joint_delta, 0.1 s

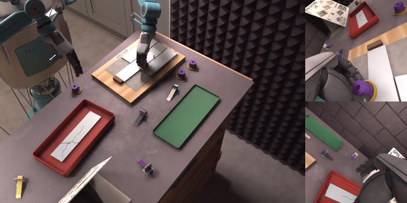R joints 129 18 -80 96 -98 98 -103, 509 -27 250, 0 0 -100, 100 0 0, 96, tips 15 -12 123, 21 106 124, 4 106 125. L joints 129 60 -120 93 124 -53 -37, 551 289 66, -1 1 -100, -54 84 2, 31, tips 16 -24 124, 24 -70 125, 6 -70 125. Torso joints 226. Base. Camera 1367 -391 1130, -46 41 -79, 69 72 -3

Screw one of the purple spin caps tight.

R499500499500499499500500 L584517410609310596853501t501500500i500500500m500500500 B500500500
